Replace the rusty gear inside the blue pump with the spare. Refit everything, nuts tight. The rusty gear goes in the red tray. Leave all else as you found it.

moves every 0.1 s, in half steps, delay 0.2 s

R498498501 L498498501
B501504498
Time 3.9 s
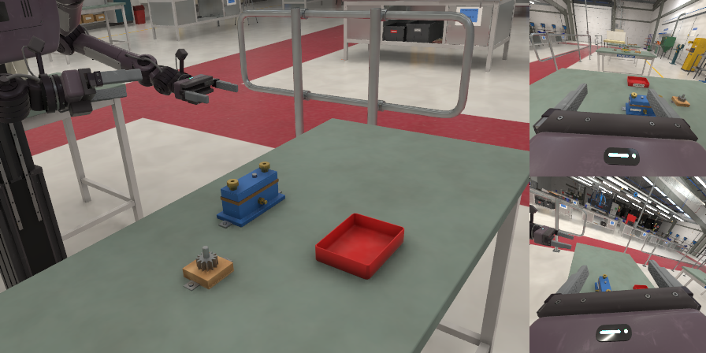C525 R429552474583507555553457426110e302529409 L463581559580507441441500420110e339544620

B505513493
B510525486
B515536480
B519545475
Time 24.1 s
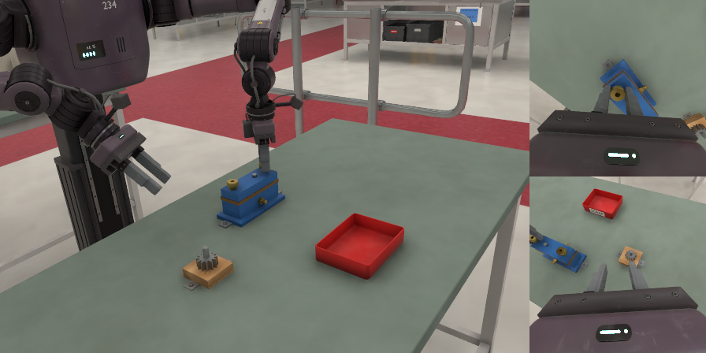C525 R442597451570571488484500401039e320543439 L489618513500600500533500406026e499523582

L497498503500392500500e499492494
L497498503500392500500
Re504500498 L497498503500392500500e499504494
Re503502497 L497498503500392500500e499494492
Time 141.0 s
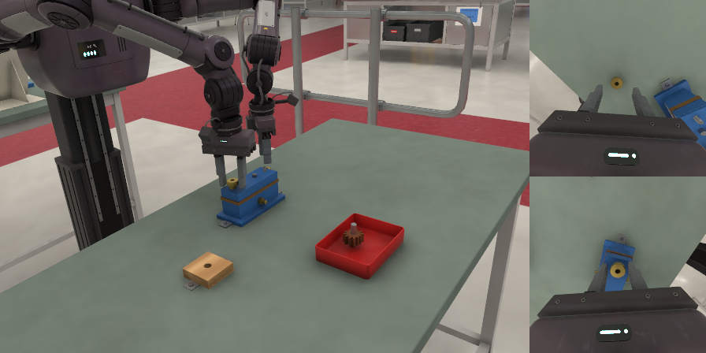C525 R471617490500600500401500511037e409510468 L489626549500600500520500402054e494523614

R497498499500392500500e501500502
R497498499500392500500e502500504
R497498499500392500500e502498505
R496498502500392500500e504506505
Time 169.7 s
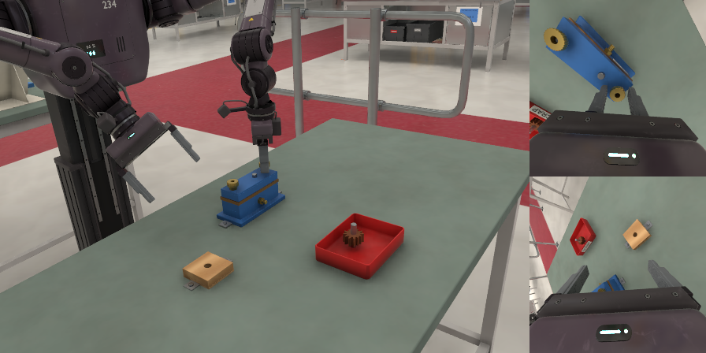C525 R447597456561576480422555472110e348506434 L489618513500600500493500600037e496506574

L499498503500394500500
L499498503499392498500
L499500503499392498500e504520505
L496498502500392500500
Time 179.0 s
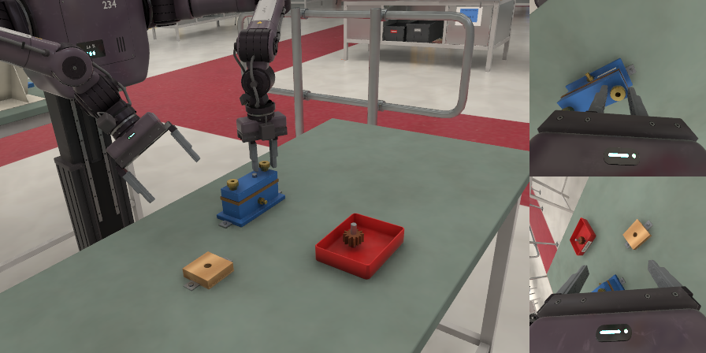C525 R447597456561576480422555472110e348507434 L489617512500600500585500553037e499524581

L498498501500482500500
L498500501500564500500
L498500501500602500500e500486491
L498500501500608500500
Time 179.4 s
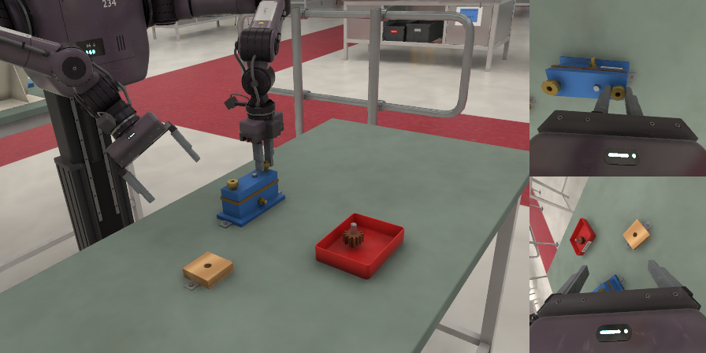C525 R447597456561576480422555472110e348506434 L489617513500600500575500566025e499525581

L498500501500610500500
L498500501500610500500e500480489
L499500503500608500500
L499500503500608500500
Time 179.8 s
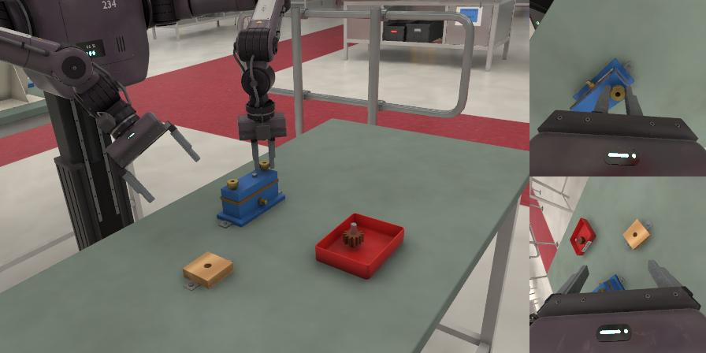C525 R447597456561576480422555472110e348506434 L489617513500600500599500489025e499521580

L499500503500608500500e497484488
L499500503500608500500
L498500501500608500500
L498500501500608500500e496480486
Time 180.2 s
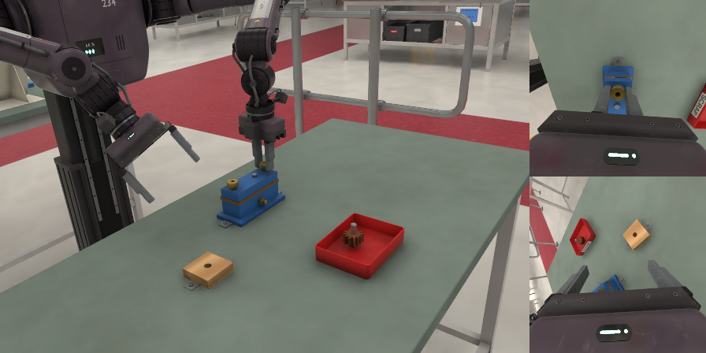C525 R447597456561576480422555472110e348506434 L489617513500600500560500420025e498517579

L498500501500608500500
L498500501500608500500
L498500501500608500500e495478489
L498500501500608500500
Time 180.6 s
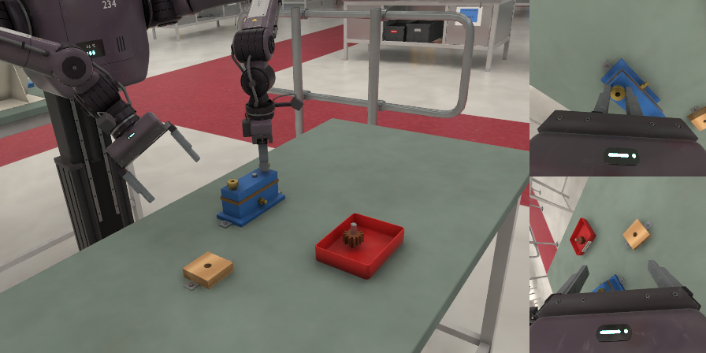C525 R447597456561576480422556472110e348507434 L489617513500600500483500401025e498513578

L498500501500608500500
L498500501500608500500e499498494
L498500501500608500500e503508501
L498500501500608500500
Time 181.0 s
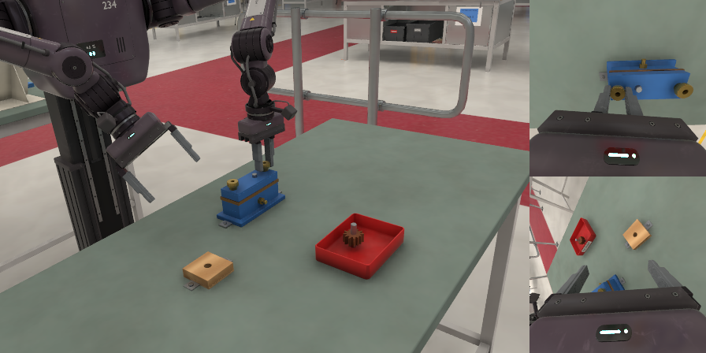C525 R447597456561576480422556472110e348507434 L489617513500600500416500445025e497509576

L498500501500608500500e499500494
L498500501500608500500e502508499
L498500501500608500500
L498500501500610500500e499502494
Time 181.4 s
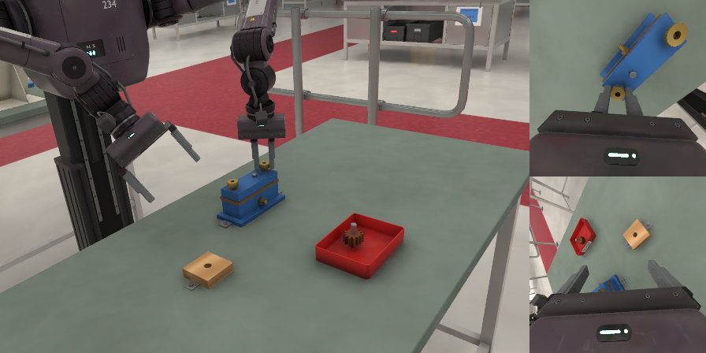C525 R447597456561576480422555472110e348507434 L489617513500600500403500524025e497510576

L498500501500608500500
L498500501500608500512
L498500501500608500500
L498500501500600500500
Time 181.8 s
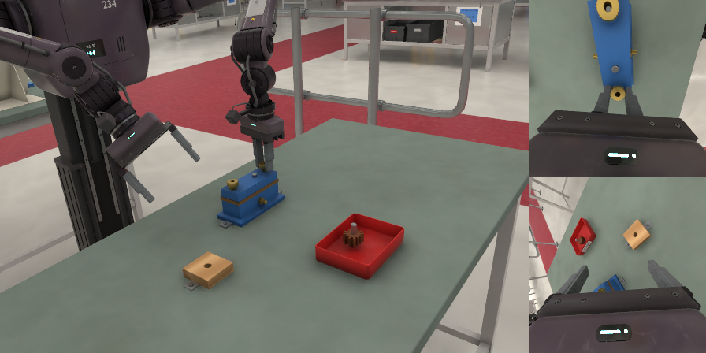C525 R447597456561576480422555472110e348507434 L489617513500600500452500588025e496508575

L498500501500564500500
hold
hold
hold
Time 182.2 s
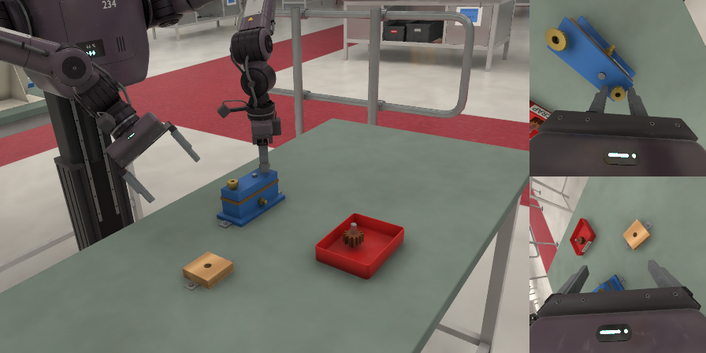C525 R447597456561576480422555472110e348507434 L489618512500600500498500600037e495505574

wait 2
L498500501500454500500
L498500501500410500500
L499498503500394500500
L499498503500392500500
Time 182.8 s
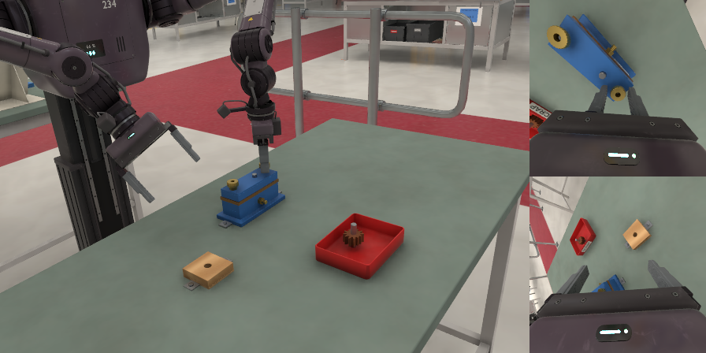C525 R447597456561576480422556472110e348507434 L489618512500600500474500597037e496508575

L499500503500392500500
L498500501500392500500e503518503
L498498501499392498500
L498498501499392498500
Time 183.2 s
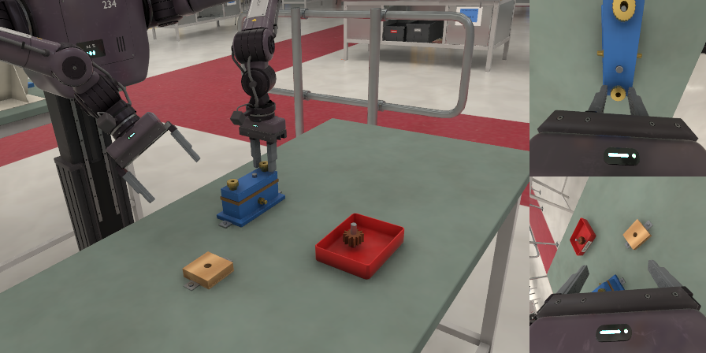C525 R447597456561576480422555472110e348507434 L489618513500600500412500548037e498513577

L496498502500392500500
L499498503500392500500
L499500503500392500500e502516499
L498500501500392500500
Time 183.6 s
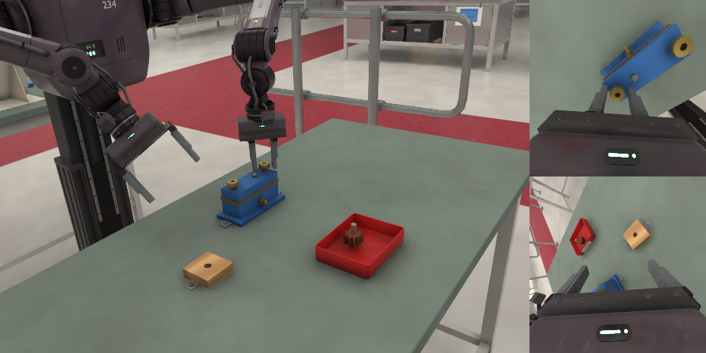C525 R447597456561576480422555472110e348507434 L489617513500600500409500459037e498518579

L498500501500392500500
L496500502500392500500
L499498503500392500500
L499498503500392500500e501512502
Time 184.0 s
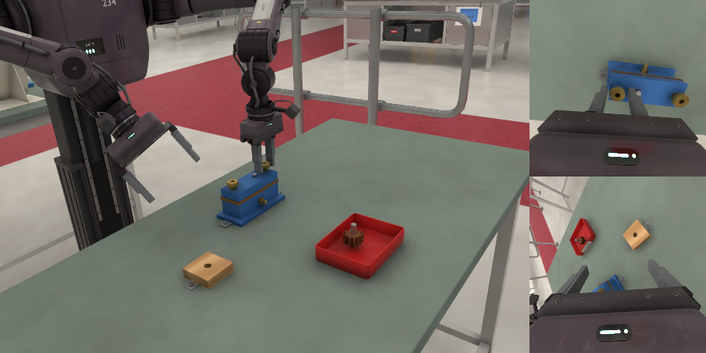C525 R447597456561576480421555472110e348506434 L489618513500600500458500409037e499522580

L499498503500392500500
Re503500501 L497496499499392498500e499496494
L498498501500392500500
L498498501500392500500e500502496
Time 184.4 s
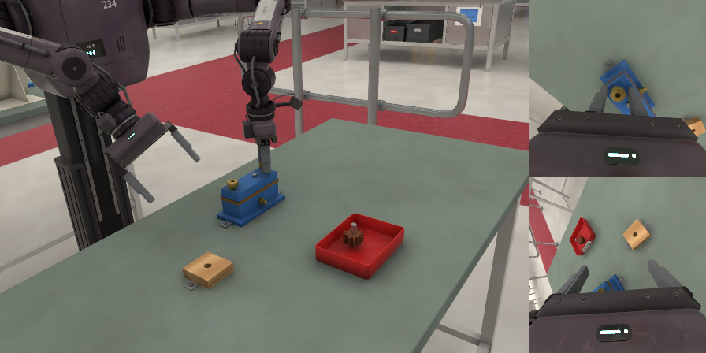C525 R447597456561576480422556472110e348506434 L489618513500600500538500408037e499523581

Re504500500 L497500503500392500500e499494494
L498498501500392500500
L498500501500392500500e500506496
L498500501500392500500e499496494
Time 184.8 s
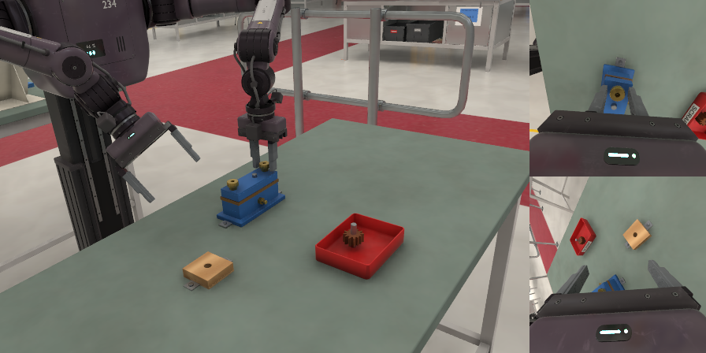C525 R447597456561576480422555472110e348506434 L489617513500600500597500474037e499523581

L498498501500392500500
L496498502500392500463e501510497
L497500503500392500500
L499498503500406500500
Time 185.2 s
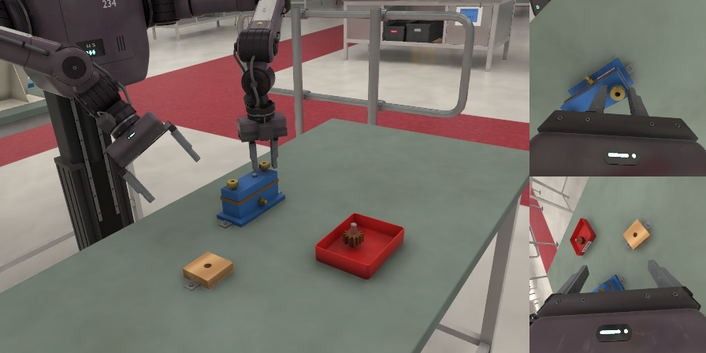C525 R447597456561576480422555472110e348506434 L489618513500600500590500544037e499524581

L499498503500482500500
L498498501499564498500e500488491
L498498501500602500500
L498498501500608500500
